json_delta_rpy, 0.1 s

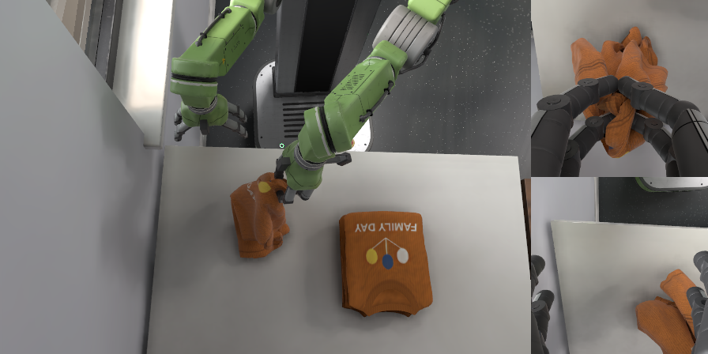R 330 -320 199, 0 0 -100, 0 100 0, 126, tips 18 -74 147, 18 74 147, -18 74 147, -18 -74 147. L 480 -159 239, 13 -22 -97, 99 10 11, 0, tips 18 5 147, 18 -9 148, -18 -5 147, -18 13 146. Base. Camera 705 -216 1203, -25 1 -97, 5 100 0

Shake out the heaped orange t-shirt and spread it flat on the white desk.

{"left": {"position": {"x": 2.2, "y": -2.3, "z": 7.1}, "rotation": {"roll": -0.4, "pitch": -0.9, "yaw": -1.4}}}
